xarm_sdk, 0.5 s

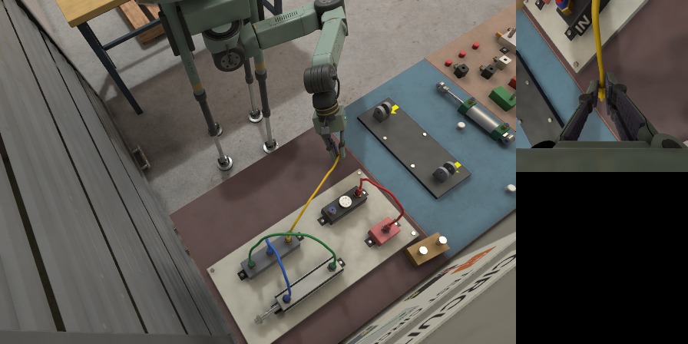R 703 197 43, 49 9 -87, -43 -84 -34, 10. Base. Camera 1121 -121 960, -44 7 -90, 33 94 -9
arm.set_servo_cartesian([703.5, 196.7, 43.2, -158.7, -21.7, -35.7])
arm.set_gripper_position(74)
base.move(0.0, 0.0, 0.0)

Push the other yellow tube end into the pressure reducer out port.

arm.set_servo_cartesian([732.8, 169.1, 100.9, -157.6, -37.8, -27.1])
arm.set_gripper_position(0)
